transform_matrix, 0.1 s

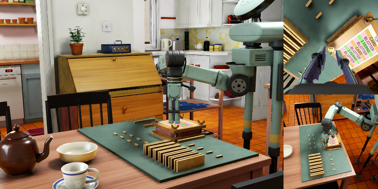R 612 241 865, 0 0 -100, -32 -95 -1, 30. Base. Camera 946 1600 1199, -14 -98 -16, -99 15 -2
matrix: 0.947 -0.320 0.005 0.612 -0.320 -0.947 0.004 0.241 0.003 -0.005 -1.000 0.865; gripper: 0.030
base: 0.000 0.000 0.000

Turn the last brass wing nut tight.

matrix: 0.941 -0.339 0.005 0.612 -0.339 -0.941 0.005 0.240 0.003 -0.006 -1.000 0.863
